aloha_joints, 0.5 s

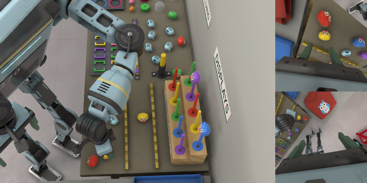R joints 131 49 -66 117 -62 115 -102, 370 -224 397, 0 0 -100, 0 -100 0, 110. L joints 108 5 -101 89 -105 87 -42, 474 -6 70, 14 17 -98, -78 62 0, 55. Torso joints 427. Camera 810 -339 1206, -29 44 -85, 83 56 0
[1.890, 0.094, -1.769, 1.556, -1.830, 1.525, -0.735, 0.50, 2.283, 0.847, -1.159, 2.045, -1.075, 2.013, -1.789, 1.00, 0.427]

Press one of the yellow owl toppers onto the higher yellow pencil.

[1.862, 0.068, -1.778, 1.565, -1.841, 1.520, -0.676, 0.50, 2.282, 0.848, -1.159, 2.045, -1.075, 2.012, -1.790, 1.00, 0.427]
